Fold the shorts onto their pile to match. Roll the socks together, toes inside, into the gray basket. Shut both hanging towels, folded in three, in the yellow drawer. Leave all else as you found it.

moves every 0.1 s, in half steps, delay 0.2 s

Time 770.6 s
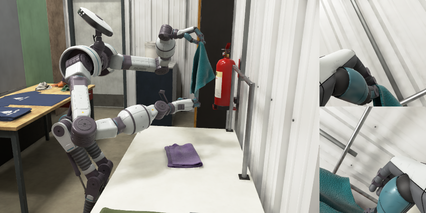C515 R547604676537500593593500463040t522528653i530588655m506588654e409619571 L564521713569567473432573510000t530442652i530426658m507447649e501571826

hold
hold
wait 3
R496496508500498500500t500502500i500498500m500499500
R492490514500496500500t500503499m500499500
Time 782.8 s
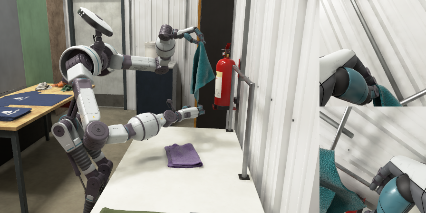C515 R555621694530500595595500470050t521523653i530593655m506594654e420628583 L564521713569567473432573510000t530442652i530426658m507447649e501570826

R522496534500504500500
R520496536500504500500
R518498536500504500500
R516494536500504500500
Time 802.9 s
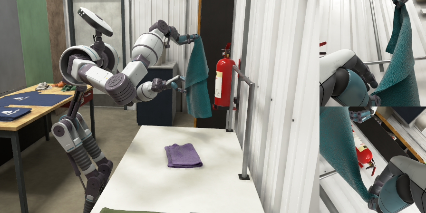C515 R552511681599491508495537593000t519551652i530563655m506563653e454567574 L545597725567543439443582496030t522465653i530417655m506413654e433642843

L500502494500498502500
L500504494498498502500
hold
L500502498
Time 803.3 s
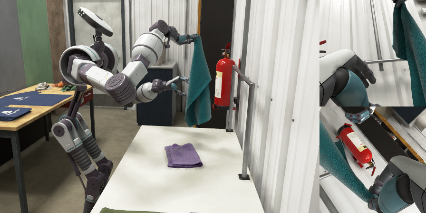C515 R552511681599491508495537593000t519551652i530563655m506563653e454567574 L546598723567543439442581495050t521478653i530407655m506407655e433644841

L500500500498498502500
L500500500
L498498500496498504500
L496494504494498504500e494504498
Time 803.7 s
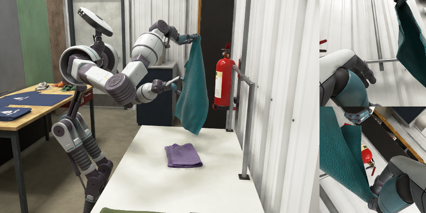C515 R552511681599491509495537593000t519551652i530563655m506563653e454567574 L546598723567543439441581493050t521477653i530407655m506407655e433645840

L490494510490496504500
L486490514486494504500
L482488518484494506500
L480482522482494506500e472518490
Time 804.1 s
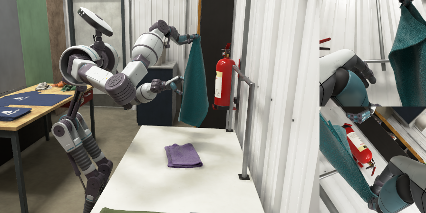C515 R552511681599491509495537593000t519551652i530563655m506563653e454567574 L544597724567542438440579488050t521477653i530407655m506406655e431646838

L478480524480494508500
L478482526478494508500
L476480526478494508500
L476482526478494508500
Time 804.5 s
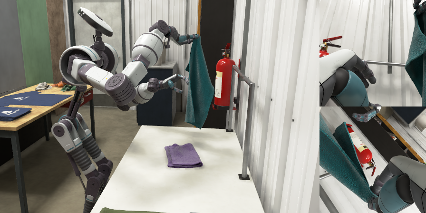C515 R552511681599491509495537593000t519551652i530563655m506563653e454568574 L540593728567537436436573475050t521477653i530407655m506406655e425650836

L476478526478494508500
L478480526480496508500
L478482524480496508500
L480484524482496506500
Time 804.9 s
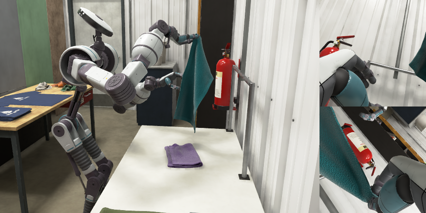C515 R552511681599491509495537593000t519551652i530563655m506563653e454567574 L535589734568530433434564462050t521477653i530407655m506406655e418654832

L484486520484496506500
L490492512
hold
hold
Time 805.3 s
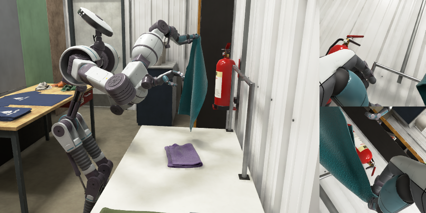C515 R552511681599491509495537593000t519551652i530563655m506563653e454567574 L532586738568525431432556453050t521477653i530407655m506406655e412657830

hold
hold
hold
hold
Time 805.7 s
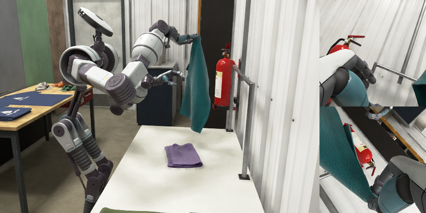C515 R552511681599491509495537593000t519551652i530563655m506563653e454567574 L531586738568525431432556453050t521477653i530407655m506406655e411657829

hold
hold
hold
hold
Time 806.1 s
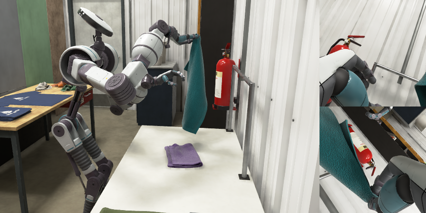C515 R552511681599491509495537593000t519551652i530563655m506563653e454567574 L531586738568525431432556453050t521477653i530407655m506406655e411657829

hold
hold
hold
hold
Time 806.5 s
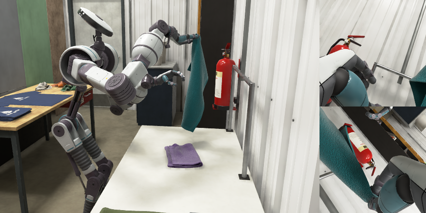C515 R552511681599491509495537593000t519551652i530563655m506563653e454567574 L531586738568525431432556453050t521477653i530407655m506406655e411657829

hold
hold
hold
hold
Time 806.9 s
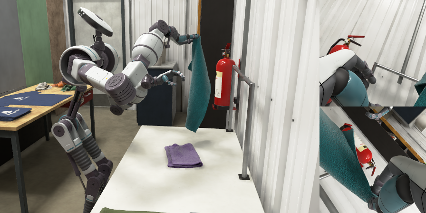C515 R552511681599491509495537593000t519551652i530563655m506563653e454567574 L531586738568525431432556453050t521477653i530407655m506406655e411657829

hold
hold
hold
hold
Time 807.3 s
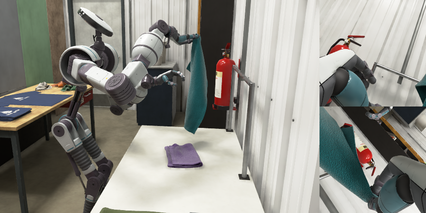C515 R552511681599491509495537593000t519551652i530563655m506563653e454567574 L531586738568525431432556453050t521477653i530407655m506406655e411657829

hold
hold
hold
hold
